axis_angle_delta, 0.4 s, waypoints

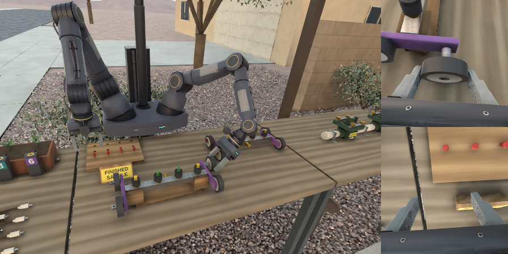R 352 -295 130, 0 1 -100, -2 100 1, 82. L 524 197 58, 0 -71 -71, -100 1 -1, 69. Base. Camera 1186 -211 641, -81 35 -47, 37 93 6

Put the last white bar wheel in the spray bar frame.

right position: 0.0 0.0 0.0
left position: 0.0 -1.1 0.0; rotation: -0.74 0.47 0.47 0.1; gripper: 5.9
base: 0.0 0.1 0.0
